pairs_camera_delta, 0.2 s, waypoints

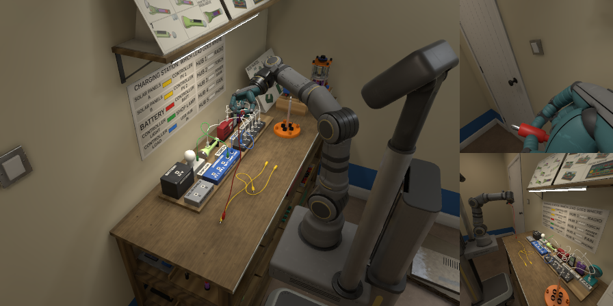R 36 -116 984, -3 92 -40, -100 -2 3, 2, tips 14 28 91, 16 46 92, 6 38 51. Base. Camera 1002, 0 -80 -60

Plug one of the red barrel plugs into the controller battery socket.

grip=-1 thumb thumb_x=+2 thumb_y=+12 thumb_z=-6 index index_x=+3 index_y=-12 index_z=-8 middle middle_x=+0 middle_y=-1 middle_z=+1 | base forward=+0 left=+1 turn_left=+0.0
